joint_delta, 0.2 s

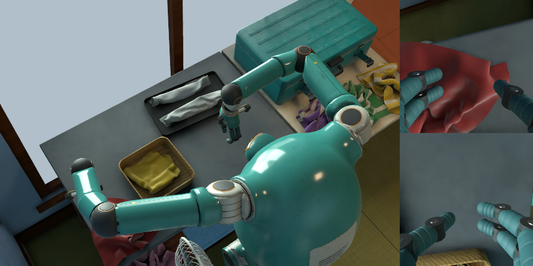R joints 87 33 -71 112 85 -91 -83, 340 0 914, -4 0 -100, -100 1 4, 26, tips 0 -22 145, 12 21 146, -12 21 147. L joints 66 93 -84 90 -80 67 -4, 368 533 830, -14 3 -99, 96 -24 -14, 61, tips 0 42 146, 12 -36 147, -12 -36 147. Torso joints 475. Base. Camera -393 620 2466, 43 -29 -85, -53 -85 2

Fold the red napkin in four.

R500500500500500500500501t500499500i500500500m500500500 L489513504513496462469493t500494499i500504499m500503499 B500500500
